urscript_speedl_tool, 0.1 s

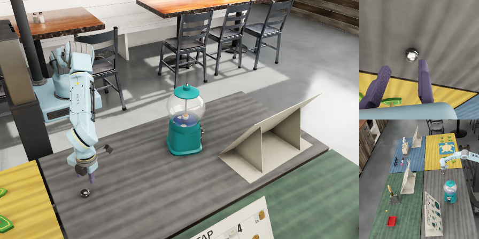R -291 801 741, 0 100 0, 89 0 -46, 49. Base. Camera 879, 2 58 81, 100 -3 0

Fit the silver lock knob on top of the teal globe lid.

speedl(in_tool([-0.028, -0.011, 0.081, 0.00, 0.00, 0.00]), a=5)
rq_move(81)
set_base([0.000, 0.000, 0.00])
